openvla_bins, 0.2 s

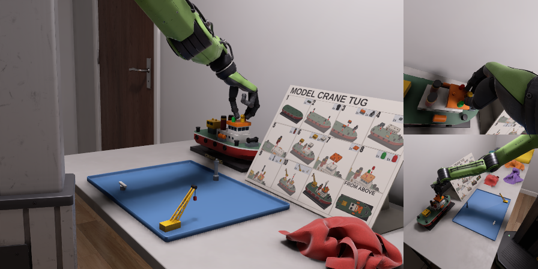R 126 -62 1387, -3 98 21, 97 -2 22, 15, tips 15 32 125, 24 61 125, 7 63 125, -10 43 56. Base. Camera 397, 2 -98 -22

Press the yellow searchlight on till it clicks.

128 124 126 128 131 129 42 128 128 128 128 128 128 128 128 128 128 127 130 128 128 128
